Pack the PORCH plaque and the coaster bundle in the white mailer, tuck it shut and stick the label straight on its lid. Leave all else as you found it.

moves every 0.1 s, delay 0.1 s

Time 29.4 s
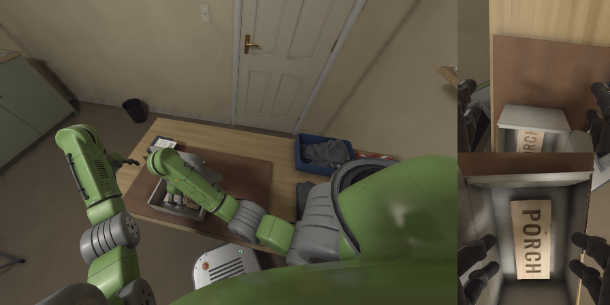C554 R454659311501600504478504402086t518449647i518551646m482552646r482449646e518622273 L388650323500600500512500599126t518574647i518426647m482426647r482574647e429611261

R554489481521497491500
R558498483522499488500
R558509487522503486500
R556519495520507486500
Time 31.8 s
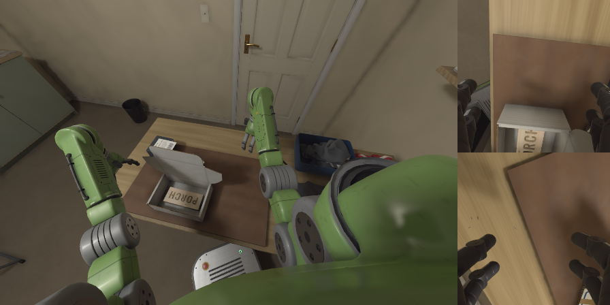C554 R529648375500600500452500413086t518449647i518551646m482552646r482449646e538609302 L388650323500600500512500599126t518574647i518426647m482426647r482574647e428611261

B500503497
B499508492
B499514486
B499520481
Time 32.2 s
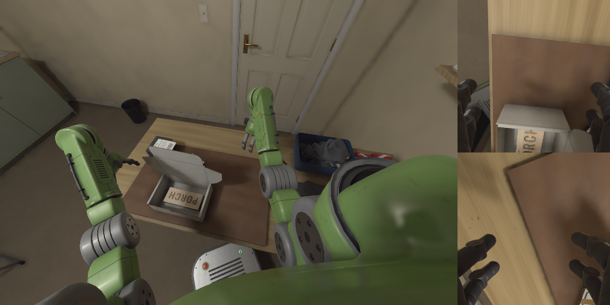C554 R529649375500600500452500412086t518449647i518551646m482552646r482449646e538610301 L388650323500600500512500599126t518574647i518426647m482426647r482574647e427611261

B498526475
B498531470
B498536465
B498540460
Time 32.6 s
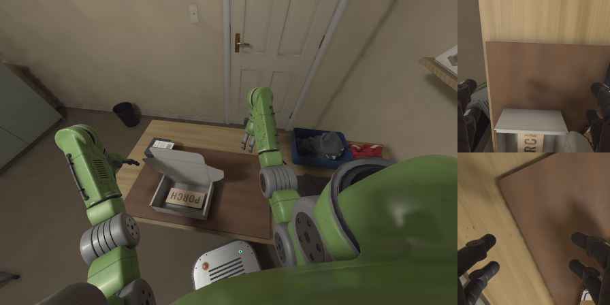C554 R528649375500600500452500412086t518449647i518551646m482552646r482449646e537610300 L388650323500600500512500599126t518574647i518426647m482426647r482574647e426611261

B498545455
B498550451
B498554447
B498557444
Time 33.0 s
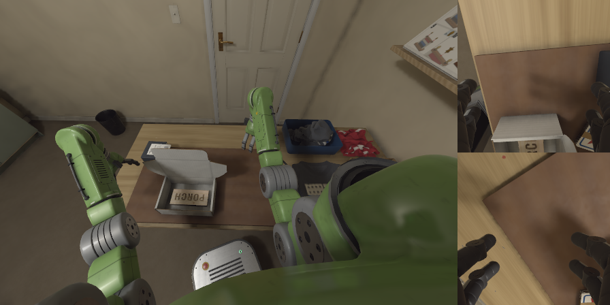C554 R528649375500600500452500412086t518449647i518551646m482552646r482449646e538610302 L388650323499600500512500599126t518574647i518426647m482426647r482574647e427611261

B498560441
B498563438
B498565436
B498567434
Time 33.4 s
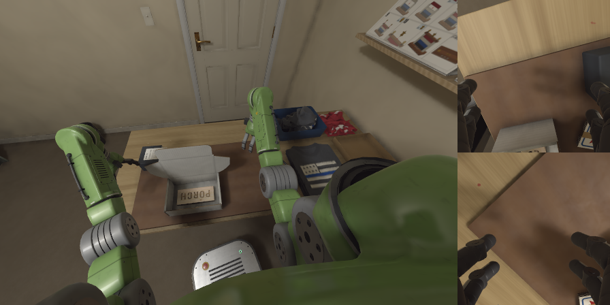C554 R529648375500600500452500412086t518449647i518551646m482552646r482449646e538610302 L388650324500600500512500599126t518574647i518426647m482426647r482574647e428611262

B499568433
B499569432
B498569432
B498569432
